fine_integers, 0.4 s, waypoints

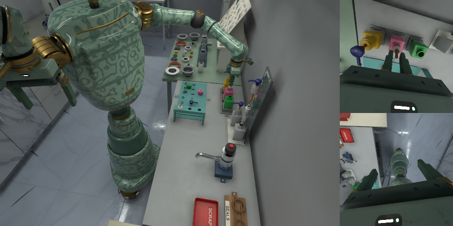R 279 -361 522, 0 0 -100, -72 -69 0, 110. L 462 523 152, 0 0 -100, 49 -87 0, 19. Base. Camera 782 -453 880, -44 53 -72, 78 63 -1
27881,-36082,52208,-28840,12332,-8,11000,46231,52343,15236,-30362,-7928,-62,1867,0,0,0

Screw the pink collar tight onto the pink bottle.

27860,-36103,52198,-28835,12330,-2,11000,44654,51767,19540,-29732,-10021,-92,1867,-2,5,0
